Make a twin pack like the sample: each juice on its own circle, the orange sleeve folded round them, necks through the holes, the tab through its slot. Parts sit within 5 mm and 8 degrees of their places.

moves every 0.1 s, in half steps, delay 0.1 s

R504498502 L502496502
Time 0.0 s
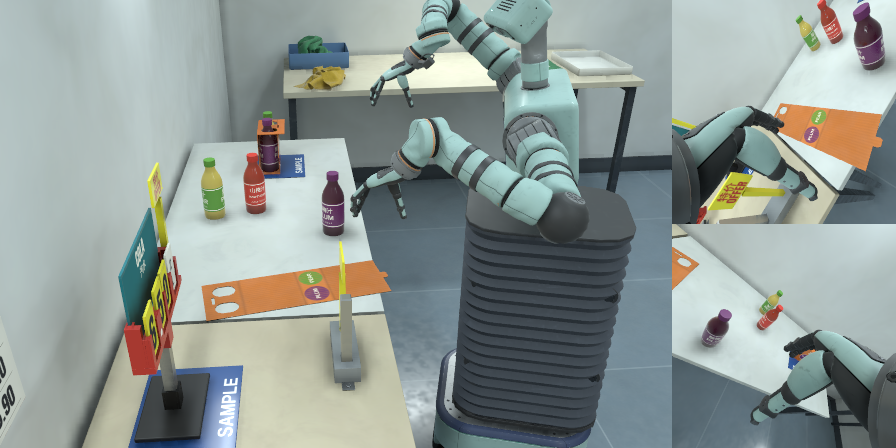C528 R535627662500600500402500522080t513490603i518589604m503590605e577576729 L522652551500600500598500478081t513510603i518411604m503411605e601632505

B501501503
B503503510
B506506521
B509509531
B512512541
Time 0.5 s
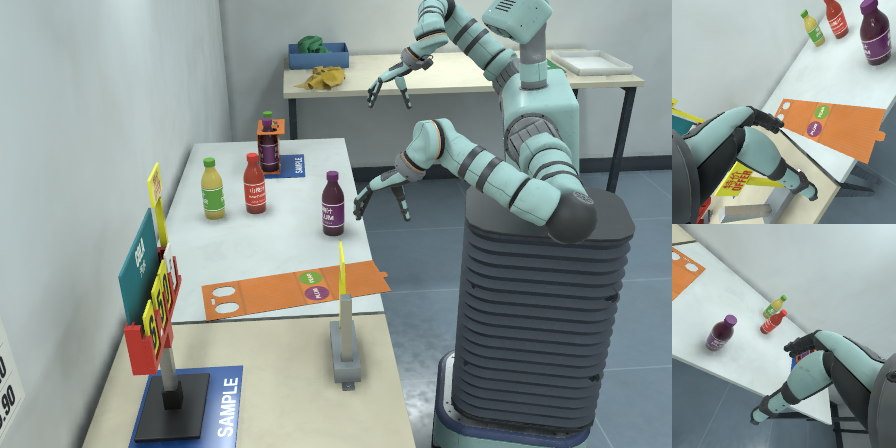C528 R533627656500600500402500518080t513490603i518589604m503590605e572577726 L524652545500600500598500482081t513510603i518411604m503411605e604632503

B515514550
R500496498 L502498498 B517517558
B519519564
B520521570
B521522574
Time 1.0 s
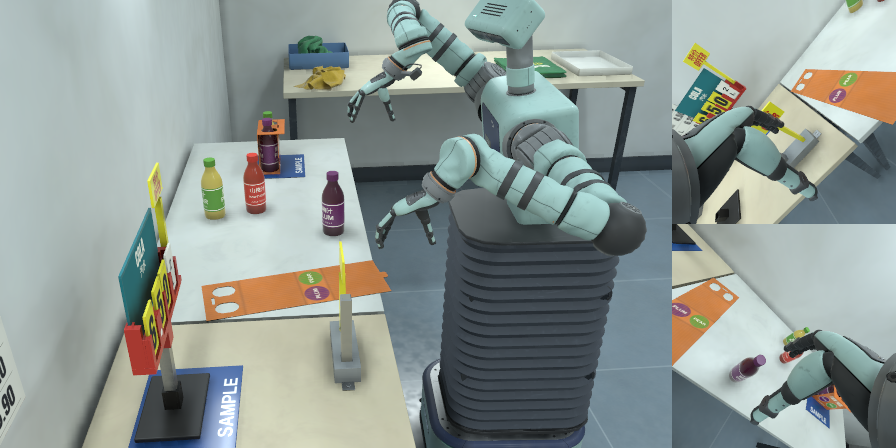C528 R520627627501600500400501496080t513490603i518589604m503590605e546576706 L535652516500600500600500504081t513510603i518411604m503411605e621632493

B522523577
B522523579
B522523579
B522523577
B522523574
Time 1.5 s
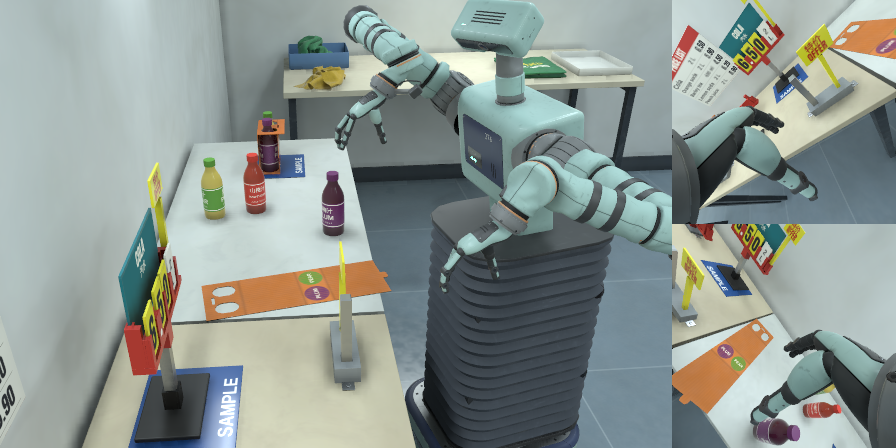C528 R514627579500600500407501464080t513490603i518589604m503590605e511576658 L564652479500600500593500536081t513510603i518411604m503411605e656632484

B520521570
B518519565
B517517558
B515515550
B512512542
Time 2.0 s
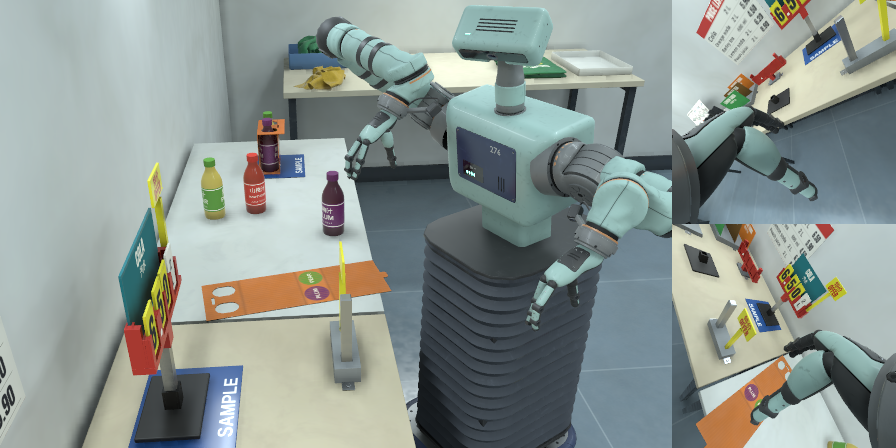C528 R519627546500600501417501445080t513490603i518589604m503590605e500576626 L589652459500600500583500555081t513510603i518411604m503411605e676632485

B509509533
B506506522
B504503511
hold
R499498506
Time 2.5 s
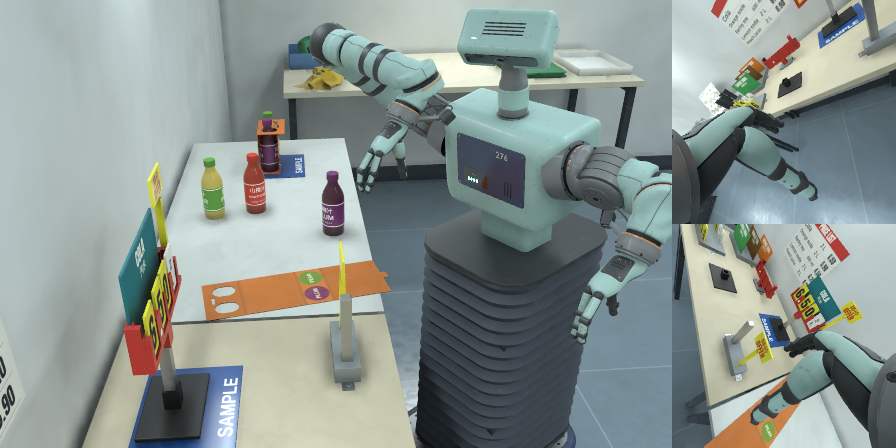C528 R523627533500600501422500437080t513490603i518589604m503590605e496576608 L601652453500600500578500563081t513510603i518411604m503411605e686632487

hold
hold
hold
hold
hold
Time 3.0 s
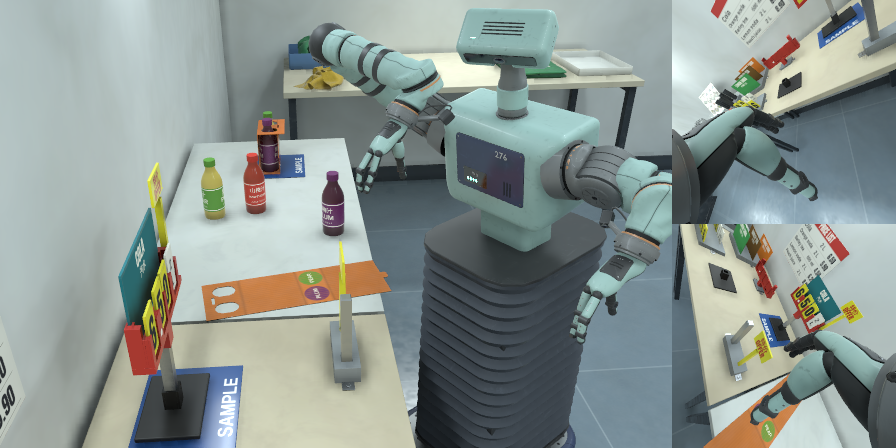C528 R523627533500600501422501438080t513490603i518589604m503590605e496576608 L601652453500600500578500562081t513510603i518411604m503411605e686632487

hold
E498500
E482499
E453497
E418494
